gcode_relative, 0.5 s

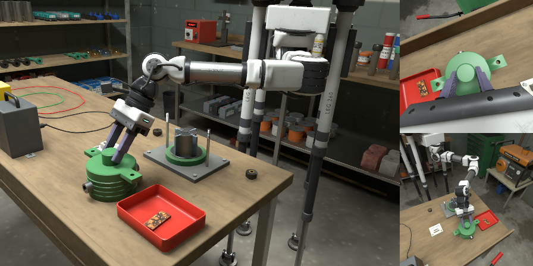R 844 -319 97, 47 -28 -84, -50 -87 2, 41. Base. Camera 1417 101 455, -86 -31 -40, -36 93 5

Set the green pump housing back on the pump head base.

G91 G1 X-8.0 Y3.9 Z27.7 A0.0 B0.0 C0.0 S26.1
